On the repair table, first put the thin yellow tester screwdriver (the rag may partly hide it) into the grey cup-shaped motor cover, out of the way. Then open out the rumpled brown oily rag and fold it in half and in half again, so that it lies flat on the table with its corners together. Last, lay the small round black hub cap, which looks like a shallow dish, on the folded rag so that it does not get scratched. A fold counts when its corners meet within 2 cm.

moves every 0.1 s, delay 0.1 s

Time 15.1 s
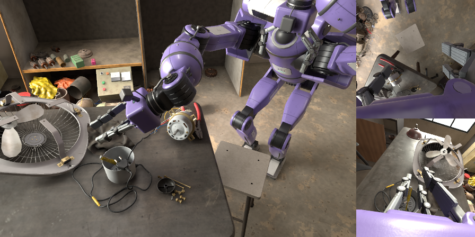C542 R448635384417554490487499599025e513610474 L581607435500600500578500438128e647586402

R489523526507491479540
R490524530508490476534
R492525534508490475500
R495524537508490475500
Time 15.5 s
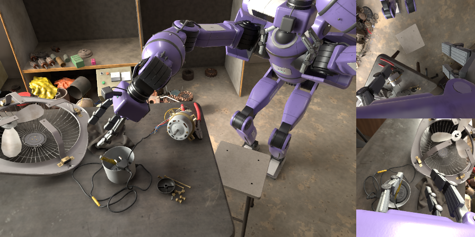C542 R444644395438577487473495596077e504610483 L581607435500600500578500438128e647586402

R498523540509489475500
R500521541508490476500
R501519539507491478500
R501515536506492481500
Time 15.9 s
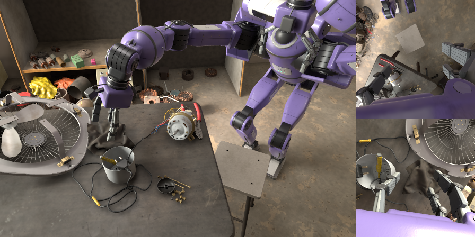C542 R443654412472595490457497590085e497614491 L581607435500600500578500438128e647586402

R501511527504494487500
R501507517503496492500
R501503508
hold
